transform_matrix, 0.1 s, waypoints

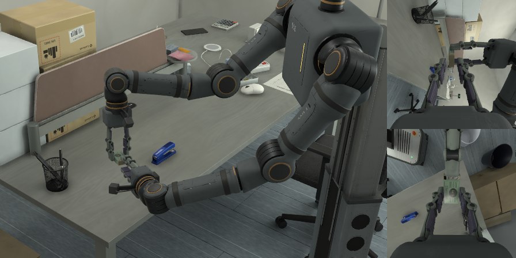R 611 -102 261, -1 14 -99, 95 32 3, 34. L 591 -42 255, 32 -94 -14, 1 -14 99, 27. Camera 640 1387 1196, -15 -86 -49, -99 14 4
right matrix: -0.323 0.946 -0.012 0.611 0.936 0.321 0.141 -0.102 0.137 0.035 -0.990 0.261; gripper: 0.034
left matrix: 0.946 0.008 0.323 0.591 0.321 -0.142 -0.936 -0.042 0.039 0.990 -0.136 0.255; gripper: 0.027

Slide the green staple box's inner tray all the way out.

right matrix: -0.314 0.949 -0.010 0.611 0.939 0.312 0.142 -0.102 0.138 0.035 -0.990 0.261; gripper: 0.031
left matrix: 0.946 0.019 0.323 0.595 0.322 -0.140 -0.936 -0.052 0.027 0.990 -0.138 0.253
